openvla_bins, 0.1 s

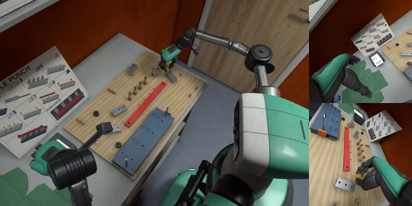R 70 -187 1193, -9 55 83, -90 31 -30, 9, tips 15 33 124, 24 57 126, 6 58 125, -10 41 59, -21 41 54. L -237 160 584, -8 55 83, 83 50 -25, 96, tips 15 12 123, 21 -106 124, 4 -106 125, -13 -107 122, -28 -104 102. Base. Camera 1813, 8 -55 -83

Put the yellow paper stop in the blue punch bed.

122 145 114 128 119 115 0 128 128 128 128 127 128 128 128 128 128 128 128 128 129 127 128 128 128 128 128 128 255 128 128 128 128 128 128 128 128 128 128 128 128 128 128 128 128 128 128
